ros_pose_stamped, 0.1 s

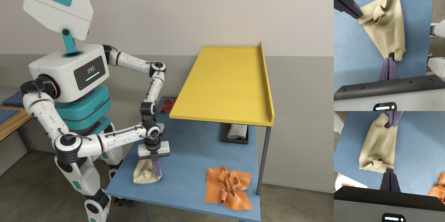R 494 -134 42, -2 7 -100, 89 46 1, 2. L 408 12 26, 1 0 -100, -99 -14 -1, 3. Base. Camera 887 -815 841, -36 77 -52, 92 37 -9
right_pose: {position: {x: 0.4942, y: -0.1335, z: 0.0418}, orientation: {x: -0.520, y: -0.854, z: -0.022, w: 0.026}}
right_gripper: {position: 0.0018}
left_pose: {position: {x: 0.4081, y: 0.0117, z: 0.0262}, orientation: {x: -0.756, y: 0.654, z: -0.004, w: 0.004}}
left_gripper: {position: 0.0026}
base: {forward: 0.0000, left: 0.0000, turn_left: 0.000}

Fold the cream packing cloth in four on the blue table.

right_pose: {position: {x: 0.4882, y: -0.1335, z: 0.0551}, orientation: {x: -0.529, y: -0.848, z: -0.028, w: 0.012}}
right_gripper: {position: 0.0000}
left_pose: {position: {x: 0.4072, y: 0.0162, z: 0.0456}, orientation: {x: -0.793, y: 0.609, z: -0.016, w: 0.011}}
left_gripper: {position: 0.0023}
